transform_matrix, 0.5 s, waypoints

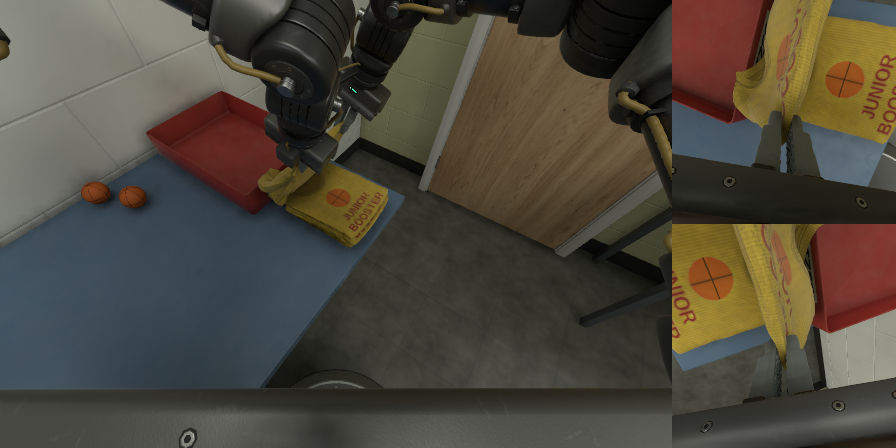R 647 -14 997, 19 31 -93, 53 77 36, 7. L 526 68 997, 41 15 -90, -49 -80 -36, 7. Base. Head 0 54. Camera 123 -1 1358, 58 0 -81, 0 -100 0
right matrix: -0.827 0.530 0.186 0.647 0.561 0.769 0.306 -0.014 0.019 0.357 -0.934 0.997; gripper: 0.007
left matrix: 0.771 -0.486 0.413 0.526 -0.583 -0.799 0.149 0.068 0.257 -0.356 -0.899 0.997; gripper: 0.007
base: 0.000 0.000 0.000
head: -0.001 0.949

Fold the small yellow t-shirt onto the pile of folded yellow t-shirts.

right matrix: -0.827 0.531 0.185 0.647 0.562 0.768 0.308 -0.014 0.022 0.359 -0.933 0.996; gripper: 0.005
left matrix: 0.770 -0.487 0.413 0.526 -0.584 -0.798 0.148 0.069 0.258 -0.354 -0.899 0.996; gripper: 0.005
head: -0.002 0.949
